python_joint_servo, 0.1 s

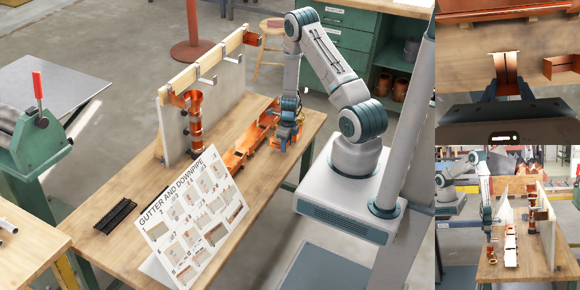R joints 32 58 -4 119 39 4 -73, 386 -234 53, 0 -1 -100, 1 -100 1, 43. Torso joints 601. Base. Camera -133 1072 1211, 43 -64 -64, -85 -53 -4
arm.servo_j([0.563, 1.005, -0.062, 2.075, 0.679, 0.076, -1.280])
arm.gripper.move(0.043)
torso.move(0.601)
base.move(0.000, 0.000, 0.000)

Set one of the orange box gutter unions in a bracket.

arm.servo_j([0.504, 0.934, -0.116, 2.099, 0.692, 0.139, -1.266])
arm.gripper.move(0.033)
